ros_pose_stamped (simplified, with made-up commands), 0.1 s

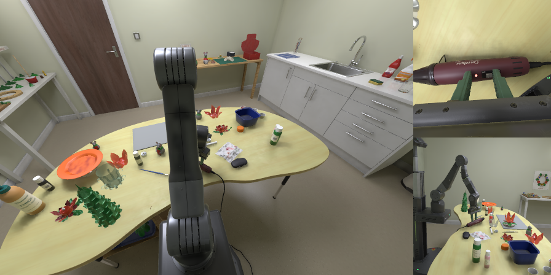R 466 -83 66, 8 8 -99, -65 -75 -11, 36. Base. Camera -88 -17 738, 73 -15 -66, -20 -98 0
pose: {position: {x: 0.4661, y: -0.0828, z: 0.0659}, orientation: {x: -0.935, y: 0.349, z: -0.024, w: 0.052}}
gripper: {position: 0.0362}
base: {forward: 0.0000, left: 0.0000, turn_left: 0.000}

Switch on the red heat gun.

pose: {position: {x: 0.4644, y: -0.0824, z: 0.0594}, orientation: {x: -0.936, y: 0.350, z: -0.016, w: 0.042}}
gripper: {position: 0.0323}
base: {forward: 0.0001, left: 0.0000, turn_left: 0.000}
